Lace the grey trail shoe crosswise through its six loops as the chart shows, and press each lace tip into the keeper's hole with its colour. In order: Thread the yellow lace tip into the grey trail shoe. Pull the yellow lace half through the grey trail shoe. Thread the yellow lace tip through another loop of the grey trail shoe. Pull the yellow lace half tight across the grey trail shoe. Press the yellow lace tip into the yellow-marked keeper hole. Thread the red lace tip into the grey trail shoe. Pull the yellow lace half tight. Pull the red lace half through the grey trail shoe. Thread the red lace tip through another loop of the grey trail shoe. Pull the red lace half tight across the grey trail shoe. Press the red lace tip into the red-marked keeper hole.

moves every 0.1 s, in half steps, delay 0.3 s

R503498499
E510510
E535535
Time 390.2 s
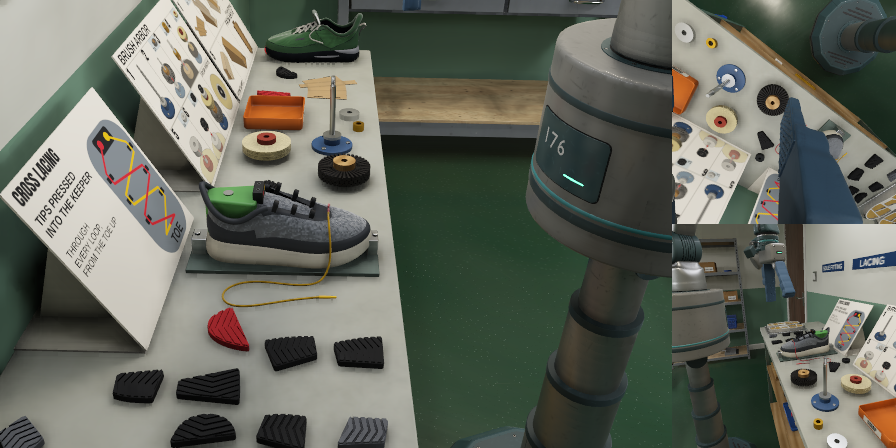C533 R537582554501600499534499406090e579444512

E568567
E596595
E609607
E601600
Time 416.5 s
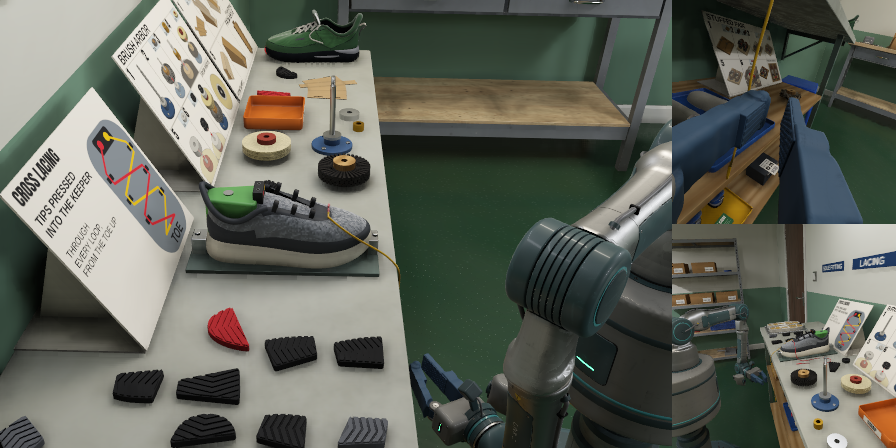C533 R544709462452497588587506548015e570612400

R500518503
hold
R499498502
hold
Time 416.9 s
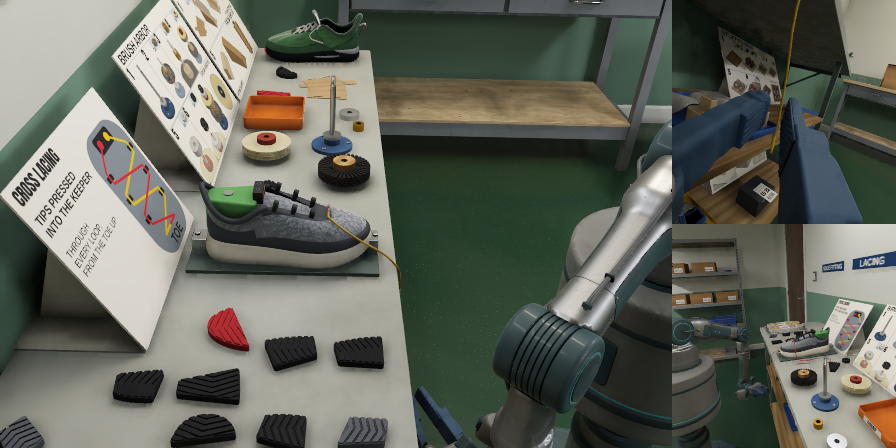C533 R543725461449475582585500553015e572646404

hold
R501498503
R500498504
hold
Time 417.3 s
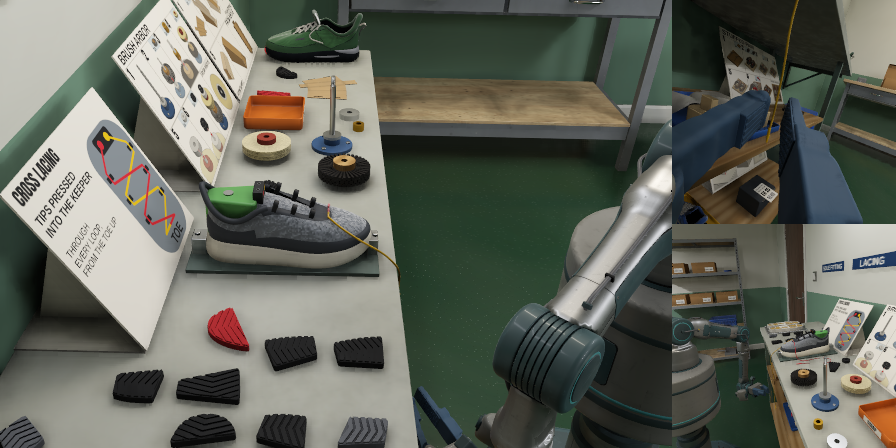C533 R543725462448475582585500553015e572646404

R499498502
hold
hold
hold
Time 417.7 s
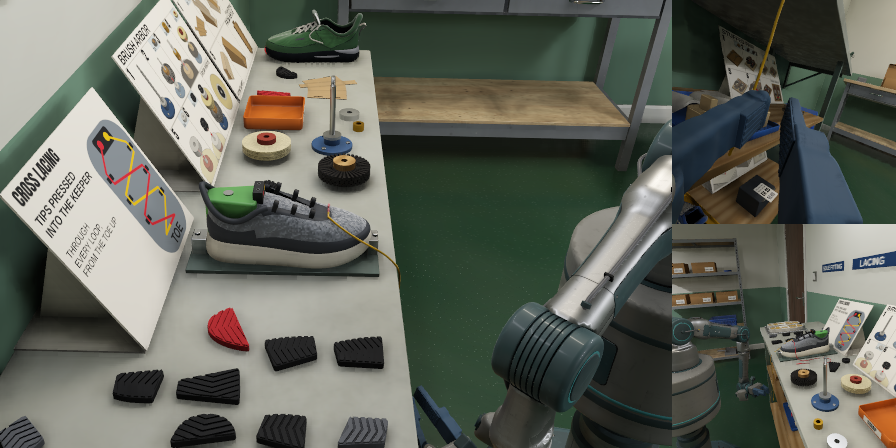C533 R543725462448476582585500553015e572646405

hold
hold
hold
hold
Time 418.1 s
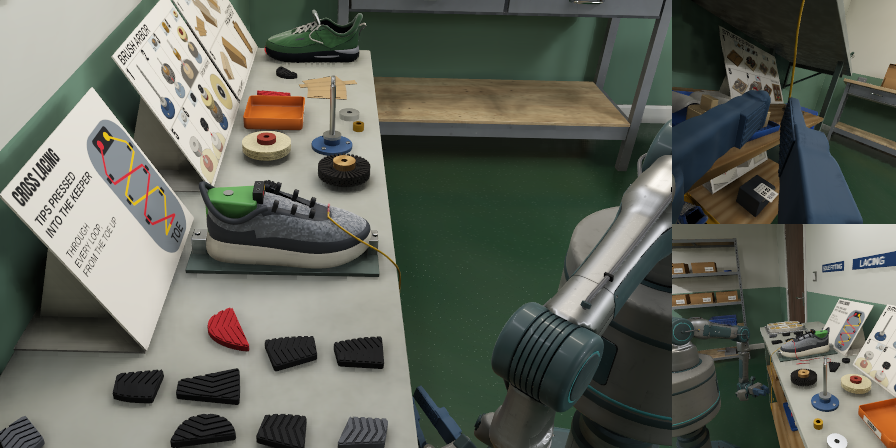C533 R543725462448476582585500553015e572646405

hold
hold
hold
hold
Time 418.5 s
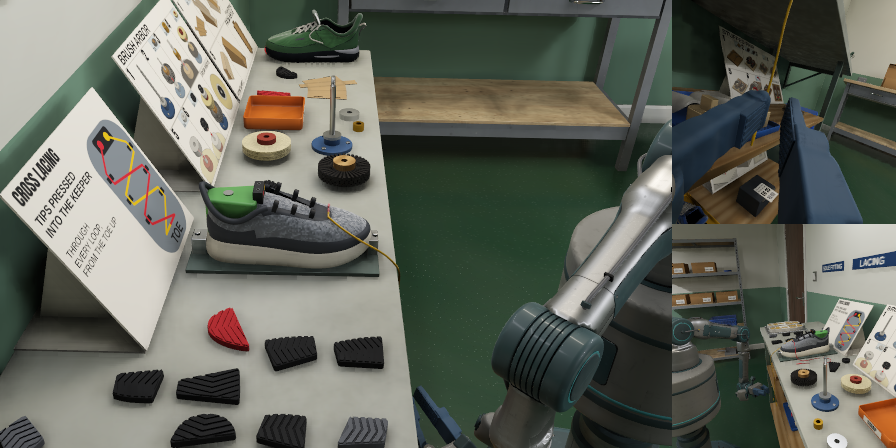C533 R543725462448476582585500553015e572646405

hold
hold
hold
hold
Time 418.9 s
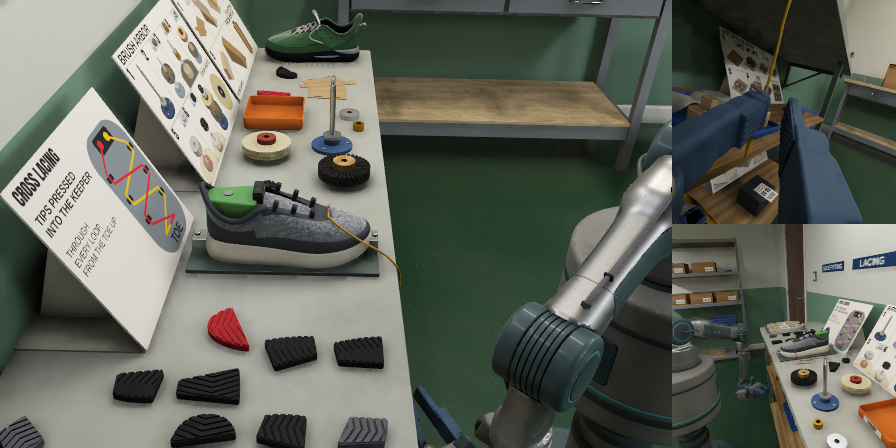C533 R543725462448476582585500553015e572646405

hold
hold
hold
hold
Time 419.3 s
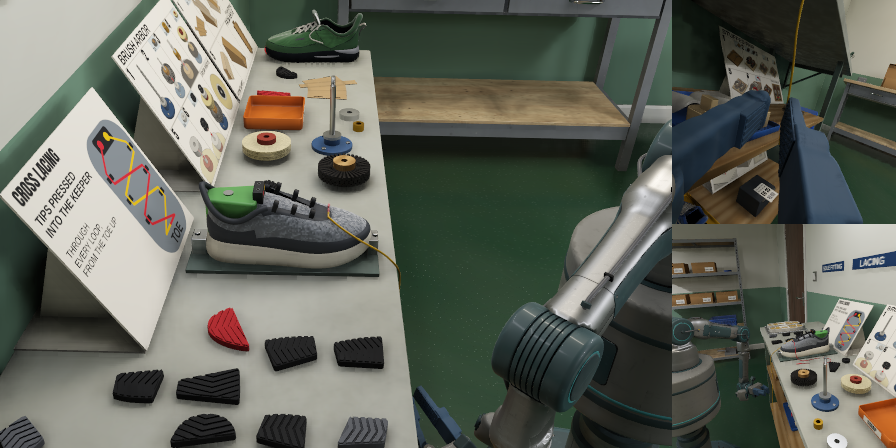C533 R543725462448476582585500553015e572646405

hold
hold
hold
hold
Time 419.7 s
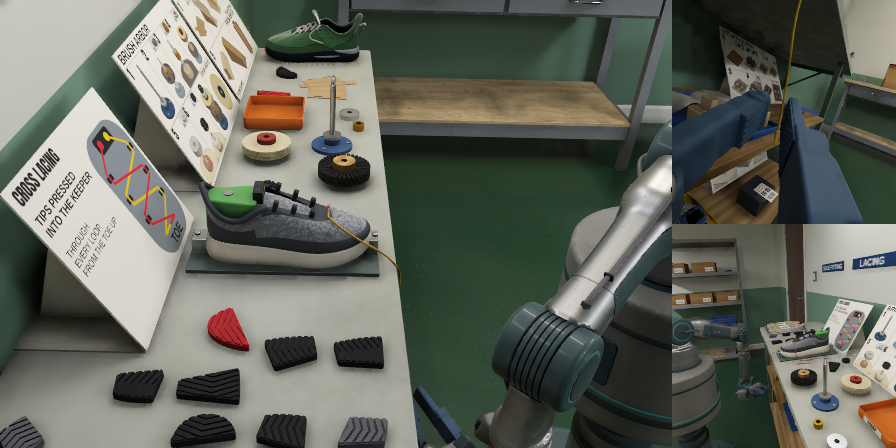C533 R543725462448476582585500553015e572646405

hold
hold
hold
hold
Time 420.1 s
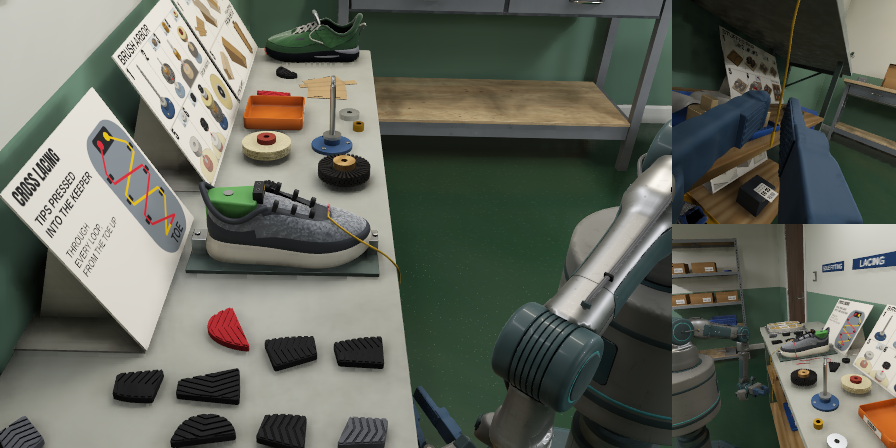C533 R543725462448476582585500553015e572646405

hold
hold
hold
hold
